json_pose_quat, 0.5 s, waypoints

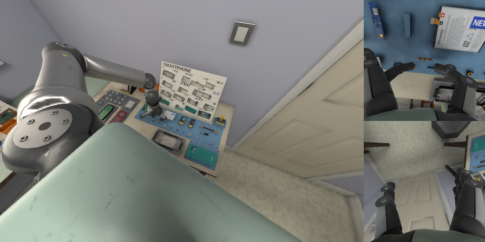R 396 -398 1215, 0 0 -100, 0 100 0, 126, tips 0 -75 145, 23 74 147, 0 74 147, -23 74 147. L 398 427 805, -1 5 -100, 19 -98 -5, 37, tips 0 28 129, 23 -101 131, 0 -26 131, -23 -100 131. Base. Head 33 58. Camera 111 38 1504, 44 29 -85, 55 -84 0
{"right": {"position": [0.396, -0.398, 1.215], "rotation": [0.001, 0.000, -1.000, 0.000], "gripper": 0.126, "thumb": [0.000, -0.075, 0.145], "index": [0.023, 0.074, 0.147], "middle": [0.000, 0.074, 0.147], "ring": [-0.023, 0.074, 0.147]}, "left": {"position": [0.398, 0.427, 0.805], "rotation": [0.024, -0.995, -0.098, 0.004], "gripper": 0.037, "thumb": [0.000, 0.028, 0.129], "index": [0.023, -0.101, 0.131], "middle": [0.000, -0.026, 0.131], "ring": [-0.023, -0.100, 0.131]}, "base": [0.000, 0.000, 0.000], "head": [0.577, 1.013]}

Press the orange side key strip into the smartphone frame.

{"right": {"position": [0.396, -0.398, 1.214]}, "left": {"position": [0.398, 0.426, 0.793], "rotation": [0.025, -0.995, -0.094, 0.004], "index": [0.023, -0.103, 0.129], "ring": [-0.023, -0.104, 0.128]}}
